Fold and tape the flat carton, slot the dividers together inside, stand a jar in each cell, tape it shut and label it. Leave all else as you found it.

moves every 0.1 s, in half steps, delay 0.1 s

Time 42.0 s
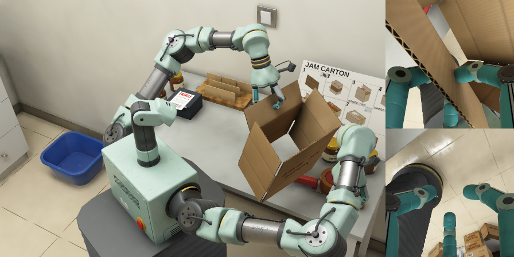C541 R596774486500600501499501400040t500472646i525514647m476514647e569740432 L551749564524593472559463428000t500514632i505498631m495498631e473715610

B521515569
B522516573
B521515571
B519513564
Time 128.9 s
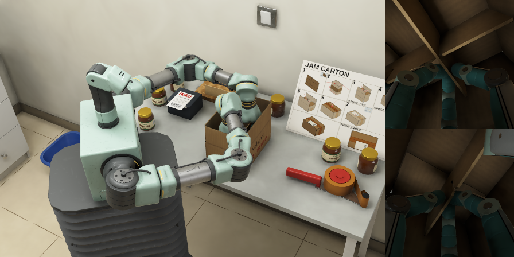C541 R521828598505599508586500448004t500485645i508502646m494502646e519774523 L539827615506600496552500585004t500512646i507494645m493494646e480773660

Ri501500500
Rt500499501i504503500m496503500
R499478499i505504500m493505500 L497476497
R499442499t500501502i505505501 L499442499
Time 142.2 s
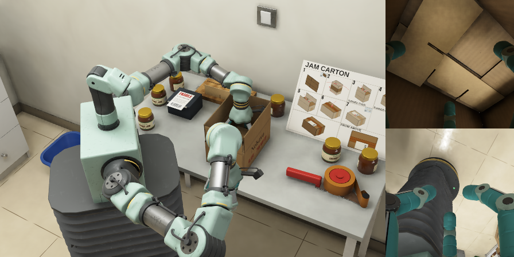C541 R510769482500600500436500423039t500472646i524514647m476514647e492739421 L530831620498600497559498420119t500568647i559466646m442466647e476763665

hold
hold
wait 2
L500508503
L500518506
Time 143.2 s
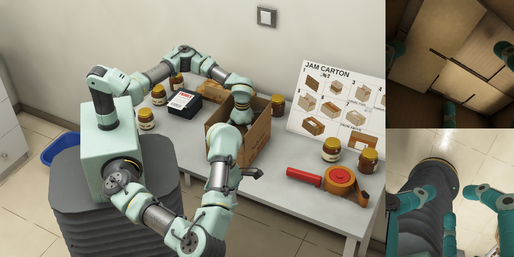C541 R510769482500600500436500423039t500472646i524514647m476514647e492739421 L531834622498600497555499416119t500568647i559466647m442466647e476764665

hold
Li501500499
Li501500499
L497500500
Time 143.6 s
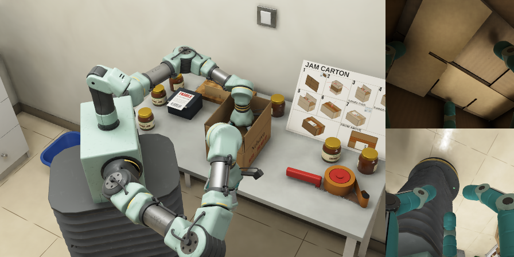C541 R510769482500600500436500423039t500472646i524514647m476514647e492739421 L531836622498600497555499417119t500568647i558466647m442466647e476765665

hold
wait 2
L493498493
L488498484
L481498471
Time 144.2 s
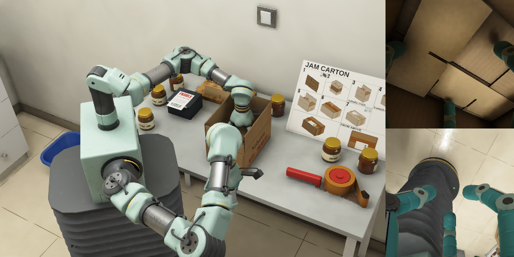C541 R510769482500600500436500423039t500472646i524514647m476514647e492739421 L531837622498600497555499417120t500568647i559466647m442466647e476765665

L477498461i500501500
L470498451
L466498447
L463498444
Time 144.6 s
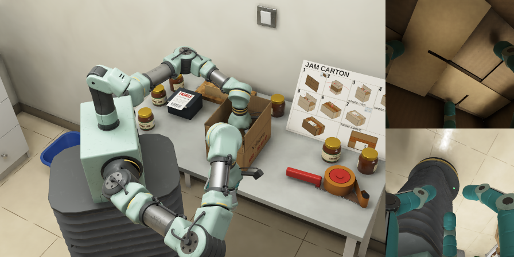C541 R510769482500600500436500423039t500472646i524514647m476514647e492739421 L528837617498600497555499416120t500568647i560466646m442466647e477766664

L462498443
L463498441i499501500
L462498440
L462498440i498500500
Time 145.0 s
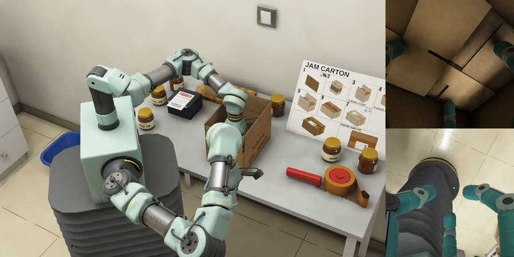C541 R510769482500600500436500423039t500472646i524514647m476514647e492739421 L523837608498600497555499417120t500568647i560466646m442466647e478767662

L463498444
L474498458
hold
Li499500501
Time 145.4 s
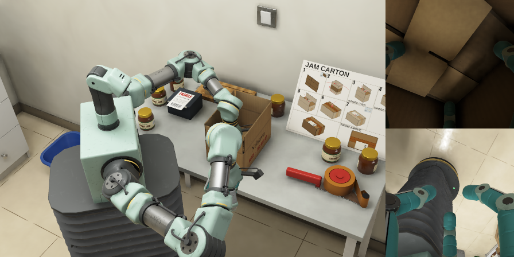C541 R510769482500600500436500423039t500472646i524514647m476514647e492739421 L518837599498600498555499416119t500568647i559466646m442466647e481768659

L496498498
hold
Lm499500499
L497494500i499501500
L498474504m498500499
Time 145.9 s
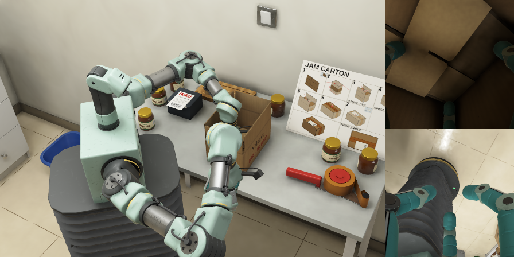C541 R510769482500600500436500423039t500472646i524514647m476514647e492739421 L517837598498600497555499416119t500568647i559466647m442466647e482768659

L501448507
L505414514i501500500
L511388520i501500500
L514368526501500499500m500500501
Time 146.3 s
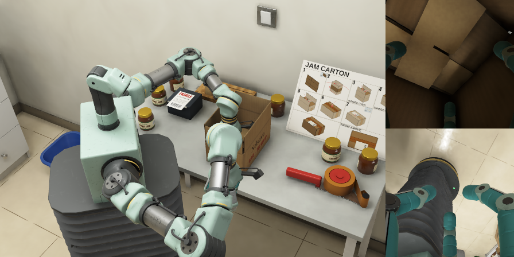C541 R510769482500600500436500423039t500472646i524514647m476514647e492739421 L518829599498600497555499416120t500568647i558466647m441466646e481764660

L516356529
L518352530501492499500m501500500
L518350530503482500500
L519350529501470501500
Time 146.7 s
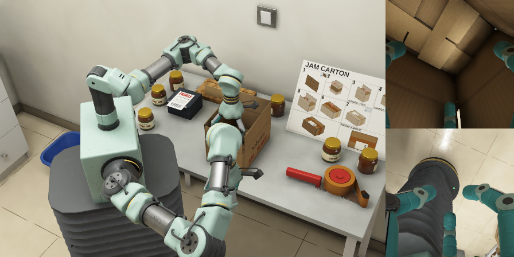C541 R510769482500600500436500423039t500472646i524514647m476514647e492739421 L521807603499600498556499417120t500568647i559466647m441466647e479751661

L518356527501466501500
L514394520500474500500
L505436511
L500474506500494500500
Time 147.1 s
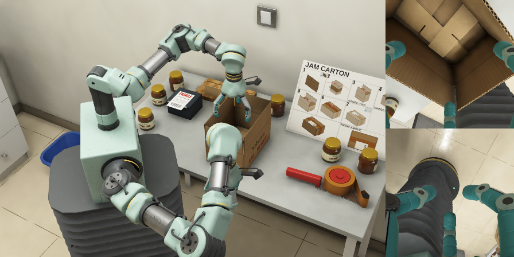C541 R510769482500600500436500423039t500472646i524514647m476514647e492739421 L524787607499600498569499427119t500568647i559466647m441466646e477738660

hold
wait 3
Lt500503500i502499500m498499500
Lt500507501i506496501m494497501
Lt500511501i510494500m490494501
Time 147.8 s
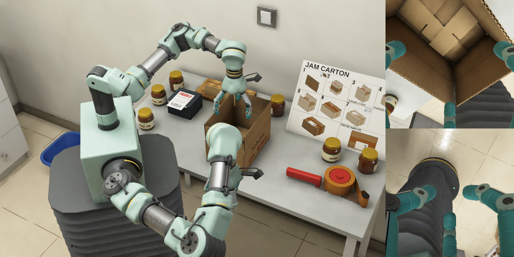C541 R510769482500600500436500423039t500472646i524514647m476514647e492739421 L524786607499600498570500428120t500568647i559466647m441466646e476736659

Lt500511500i510494500m490494500
hold
hold
hold
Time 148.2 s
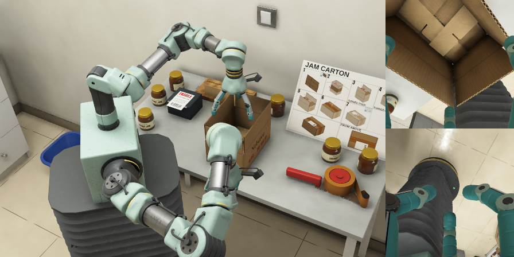C541 R510769482500600500436500423039t500472646i524514647m476514647e492739421 L524786607499600498570500428142t500581647i571459647m430459647e476736659

hold
L501498501500474500500t500495500i496502500m504502500
L503498503501448501500t500488500i490506500m511506500
L506500503503424500500t500488500m510506500e513516493
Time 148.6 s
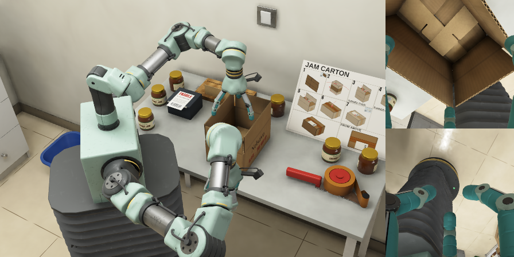C541 R510769482500600500436500423039t500472646i524514647m476514647e492739421 L524786608499600498573500432142t500579647i569460647m432460647e476736659

L504500504504416502500t500490499i491505499m509506499
L503500503504412502500t500494500i491505500m509506500
L503500503503412503500t500495500i491505500m510506500
L503500503501412501500t500495500i490506500m511506500
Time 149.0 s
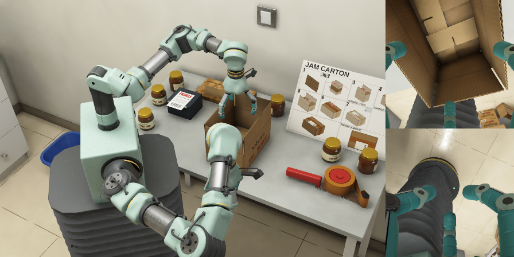C541 R510769482500600500436500423039t500472646i524514647m476514647e492739421 L525786608498600500595501470114t500566647i557467647m444468647e478738659

L504500504501412501500t500494500i491505500m510506500
L506498503503412500500t500493500i491505500m510506500
L504500504504412502500t500492500i490506500m511506499
L506500503504412502500t500492500i490506499m511506496
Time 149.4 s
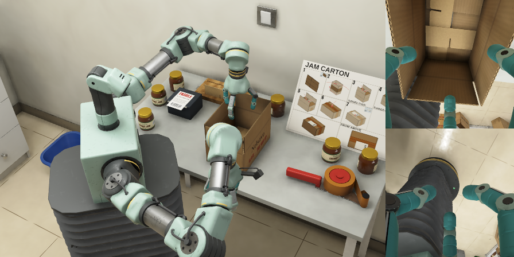C541 R510769482500600500436500423039t500472646i524514647m476514647e492739421 L526786608498600500599502517092t500559647i546473647m456475647e479740658

L504500504503412503500t500491500i490506495m511506492
L504500504503412503500t500491500i490506490m512507487
L504502504501416501500t500491499i489506487m510505490
L503510503503434500500t500488493i490506490m509505494
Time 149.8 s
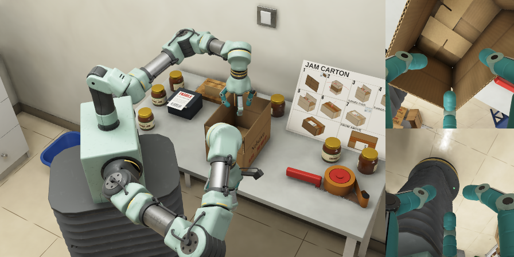C541 R510769482500600500436500423039t500472646i524514647m476514647e492739421 L527787609496600500580503560063t500548647i533481640m471483637e480742658

L501518501501458499500t500488490i491505495m508505498
L499528501500476500500t500488487i491505498m505503499e508532500
L499532501500486500500t500489491i495503499m505503499e507534502
L499534501500490500500t500491496i495503500m505503500
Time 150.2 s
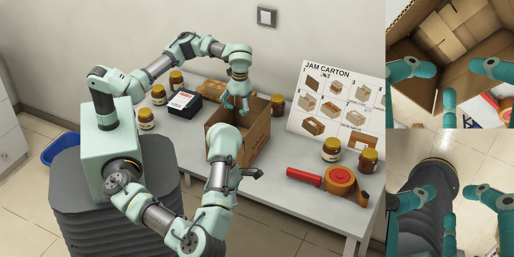C541 R510769482500600500436500423039t500472646i524514647m476514647e492739421 L528790609496600500563502577038t500533635i522487633m479488633e481745658

L500534503500492500500t500493499i496503500m504502500
L499534501500492500500t500495500
L499532501500492500500t500496500
L499534501500490500500i499500499
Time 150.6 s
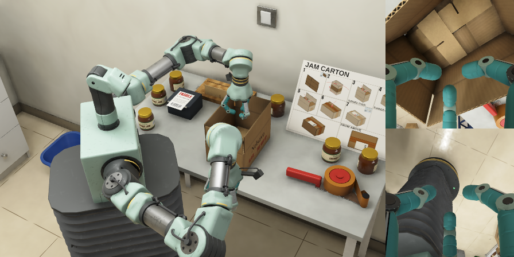C541 R510769482500600500436500423039t500472646i524514647m476514647e492739421 L528795609496600500559503581026t500524633i517490633m483490633e482750658

L500534503501490499500t500494497i494503496m506504496
L500534503501490499500t500497500i499500500m500501500
L499534501500490500500t500496498i495503498m505503497
L499532501500492500500t500499501i502498502m497498502
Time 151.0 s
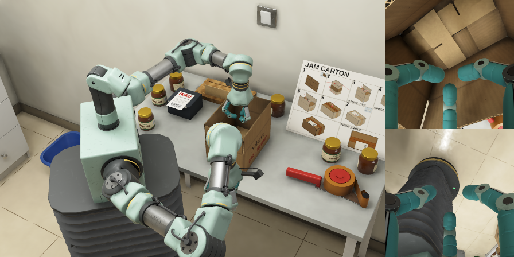C541 R510769482500600500436500423039t500472646i524514647m476514647e492739421 L528801610496600500555502583019t500519632i514492631m486492631e482754659

L499534501500492500500t500500501
L500534503499494501500i503498502
L499536501496496501500
L499538501494498503500
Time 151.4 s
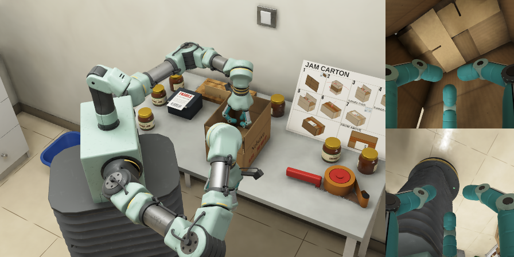C541 R510769482500600500436500423039t500472646i524514647m476514647e492739421 L528806610496600500552503586021t500519633i516490632m484491633e482758659

L499538501493500504500
L497538503493500504500
L499538501493500504500
L499538501493500504500
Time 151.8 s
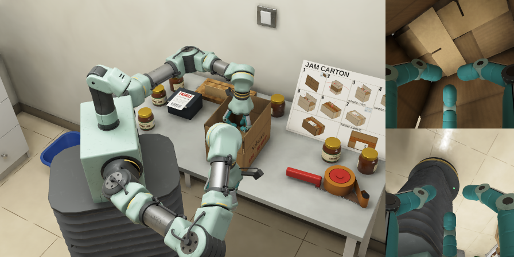C541 R510769482500600500436500423039t500472646i524514647m476514647e492739421 L528813610493600496551507586022t500519633i516490633m484491633e481762660

L499538501493500504500
L499538501494500503500
L497536503494500503500
L497538503494500503500
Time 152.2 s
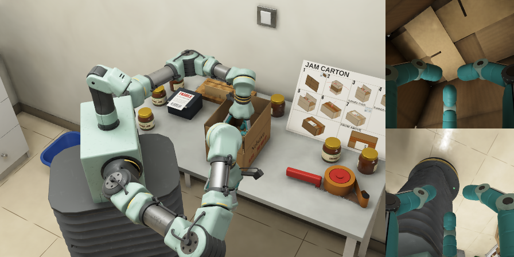C541 R510769482500600500436500423039t500472646i524514647m476514647e492739421 L528819610491599493551511585022t500519633i516490633m484491633e481767660

L499536501493500504500
L499538501493500504500
L499538501493500504500
L499538501493500504500
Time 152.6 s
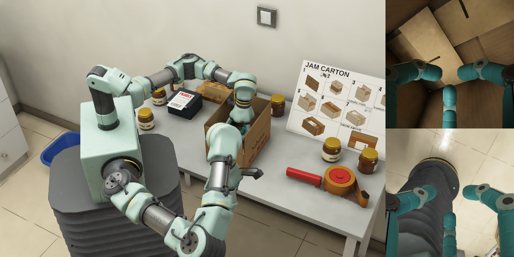C541 R510769482500600500436500423039t500472646i524514647m476514647e492739421 L529825610489599489551515585022t500519633i516490633m484491633e480771660

L499538501493500504500
L499538501493500504500
L499536501494500503500
L499526501496500501500
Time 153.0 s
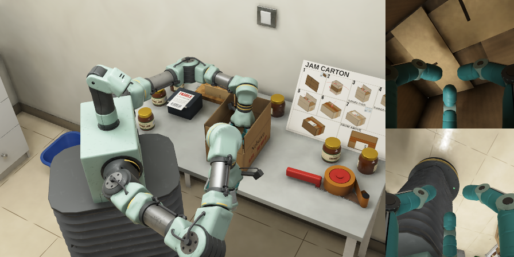C541 R510769482500600500436500423039t500472646i524514647m476514647e492739421 L529831610487598485550519584022t500519633i516490633m484491633e479775660

hold
hold
hold
hold
L493512496493500504500
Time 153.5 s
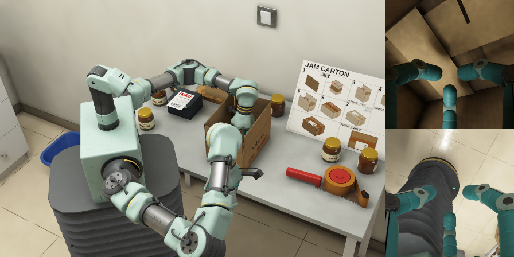C541 R510769482500600500436500423039t500472646i524514647m476514647e492739421 L529834610486598484550521584022t500519633i516490633m484491633e479778660

L490526493487502507500
L489534488487502507500
L489530488
L486520483
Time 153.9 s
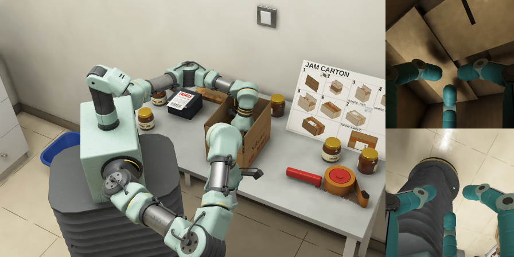C541 R510769482500600500436500423039t500472646i524514647m476514647e492739421 L528838609483596479550527582022t500519633i516490633m484491633e478780660

L483508477499500501500
L481502471
L478500468
L478500468
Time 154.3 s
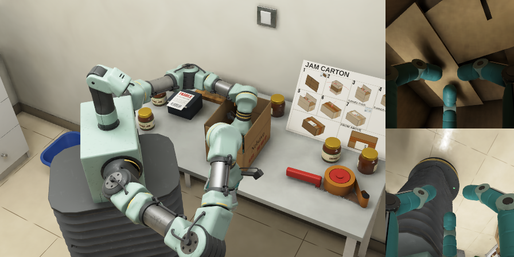C541 R510769482500600500436500423039t500472646i524514647m476514647e492739421 L525840605483596478550528582022t500519632i516490633m484491633e478783659

L478498468
L478498468
L478498468
L482502473
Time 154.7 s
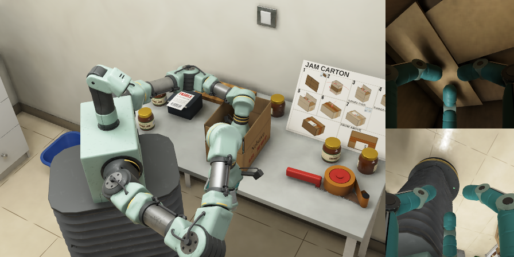C541 R510769482500600500436500423039t500472646i524514647m476514647e492739421 L522840600482596478550528582022t500519632i516490633m484491633e478784659

L485504478
L488504481
L489502486
L490502490t500501502
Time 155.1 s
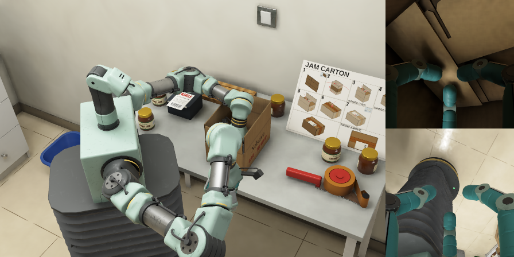C541 R510769482500600500436500423039t500472646i524514647m476514647e492739421 L520840597483596478550528582021t500518631i516490633m484491633e479785658

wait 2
Lt500502502
hold
Lt500502503
hold
L496498498
L496494498
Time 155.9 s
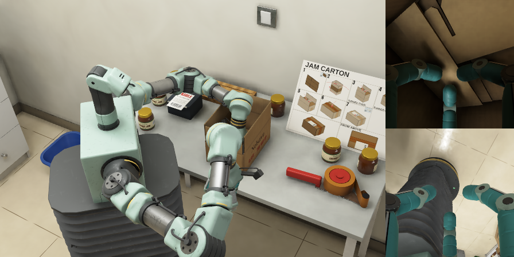C541 R510769482500600500436500423039t500472646i524514647m476514647e492739421 L520840596483596478550528582021t500518632i516490633m484491633e479785657

L494490497499500501500t500503503
L496486498496500501500t500502502
L496482498494500503500
L497480500494500503500t500500499
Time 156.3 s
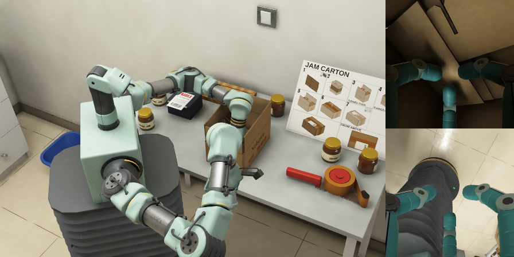C541 R510769482500600500436500423039t500472646i524514647m476514647e492739421 L519839595482596478550528582023t500520635i516490633m484491633e479785657

L497480500494500503500t500499498
L496480498494500503500
Lt500499499
hold
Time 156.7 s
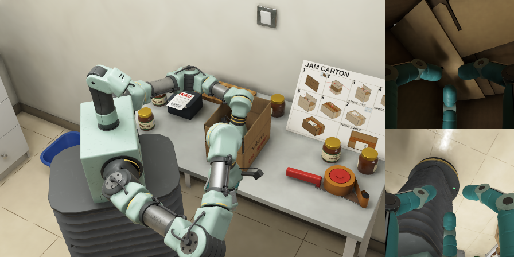C541 R510769482500600500436500423039t500472646i524514647m476514647e492739421 L519836595481595475549531581022t500520633i516490633m484491633e479784658

hold
hold
L504504507504500499500
L507512513507500496500
L507520516510500493500
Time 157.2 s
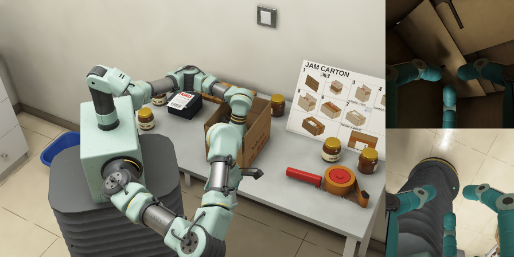C541 R510769482500600500436500423039t500472646i524514647m476514647e492739421 L519835595480595474549532581022t500519633i516490633m484491633e479784658

L505522511510500493500
L501522507
L500518503
L499512501
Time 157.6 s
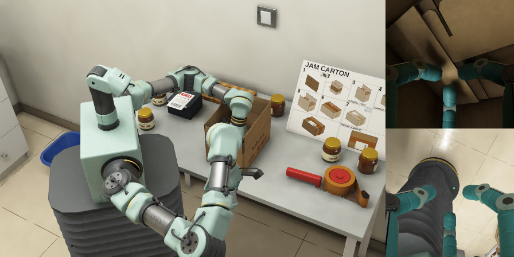C541 R510769482500600500436500423039t500472646i524514647m476514647e492739421 L521839597483596479550527582022t500519633i516490633m484491633e479784658

hold
hold
hold
L496498498494500503500
L494496494491500505500
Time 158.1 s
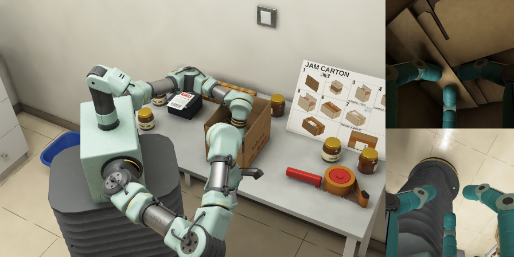C541 R510769482500600500436500423039t500472646i524514647m476514647e492739421 L521841597484597480550526583022t500519633i516490633m484491633e479785658

L493496493491500505500
L493496493
L494494494494500503500
L496490496
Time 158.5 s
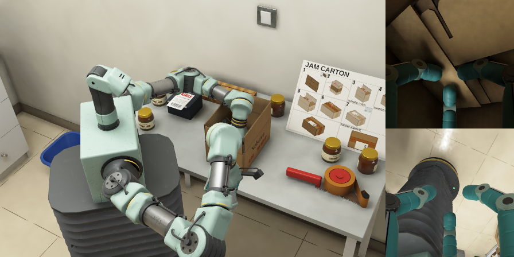C541 R510769482500600500436500423039t500472646i524514647m476514647e492739421 L520840596481595476550530581022t500519633i516490633m484491633e479786658

L494488497494500503500t500499500
L496486498494500503500
L496484498493500504500
L497482497493500504500e502506496
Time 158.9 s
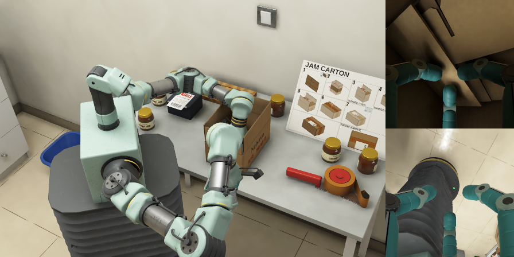C541 R510769482500600500436500423039t500472646i524514647m476514647e492739421 L520839596480594474549533581022t500519633i516490633m484491633e478786658

L497482497493500504500e502506496
L496482496493500504500e503502497
L494484497493500504500e501500499
L494482497493500504500
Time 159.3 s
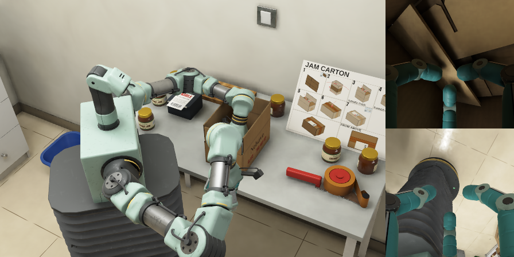C541 R510769482500600500436500423039t500472646i524514647m476514647e492739421 L519837595478593470548537579021t500519633i516490633m484491633e478786658

L494482497493500504500
L494482494493500504500t500501500
L494482494493500504500
L494482494493500504500
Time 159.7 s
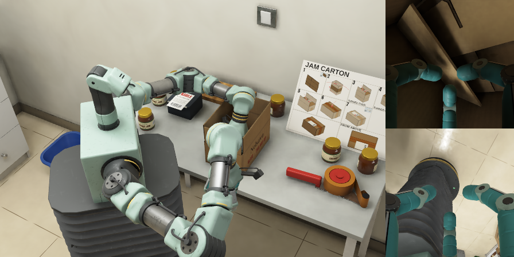C541 R510769482500600500436500423039t500472646i524514647m476514647e492739421 L519834594476591466547541578022t500519633i516490633m484491633e478786658

hold
hold
L496496498
Lt500499499
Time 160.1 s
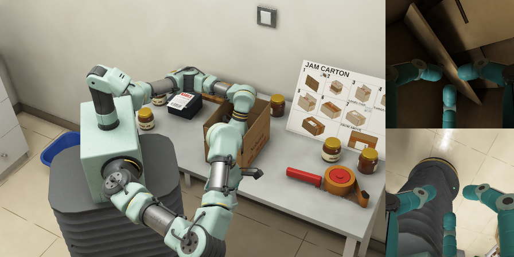C541 R510769482500600500436500423039t500472646i524514647m476514647e492739421 L518832594474590464547544577022t500520633i516490633m484491633e478786658

hold
L497498500
hold
hold
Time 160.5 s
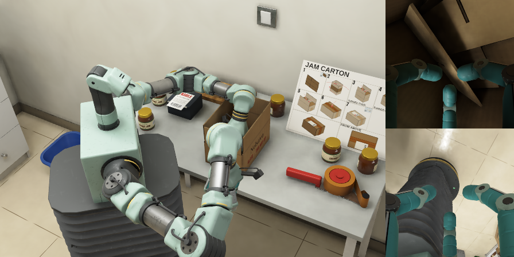C541 R510769482500600500436500423039t500472646i524514647m476514647e492739421 L518832593474589464547545576022t500519632i516490633m484491633e478786658

L496494498499500501500
L496490496497500503500t500500501
L494486494494500503500
L494486494494500503500
L493486493494500503500
